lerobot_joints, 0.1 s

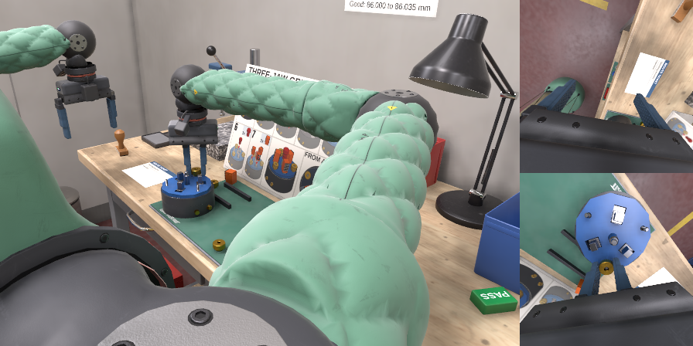R joints 89 -9 -91 77 -91 89 -136, 676 383 81, 0 0 -100, -68 73 0, 24. L joints 76 92 -69 116 93 -96 -77, 564 628 169, 1 0 -100, 98 -19 1, 105. Torso joints 667. Camera 11 -320 508, 72 55 -41, 61 -80 0
{"right_j1.pos": 89.1, "right_j2.pos": -9.0, "right_j3.pos": -91.1, "right_j4.pos": 77.3, "right_j5.pos": -90.9, "right_j6.pos": 88.5, "right_j7.pos": -136.4, "right_grip.pos": 22, "left_j1.pos": 76.3, "left_j2.pos": 92.5, "left_j3.pos": -68.8, "left_j4.pos": 115.8, "left_j5.pos": 93.1, "left_j6.pos": -95.8, "left_j7.pos": -77.1, "left_grip.pos": 95, "t1.pos": 667.3}

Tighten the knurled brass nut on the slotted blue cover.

{"right_j1.pos": 88.8, "right_j2.pos": -9.0, "right_j3.pos": -90.6, "right_j4.pos": 77.5, "right_j5.pos": -91.7, "right_j6.pos": 88.7, "right_j7.pos": -107.7, "right_grip.pos": 0, "left_j1.pos": 76.3, "left_j2.pos": 92.5, "left_j3.pos": -68.8, "left_j4.pos": 115.8, "left_j5.pos": 93.1, "left_j6.pos": -96.0, "left_j7.pos": -77.1, "left_grip.pos": 95, "t1.pos": 666.2}
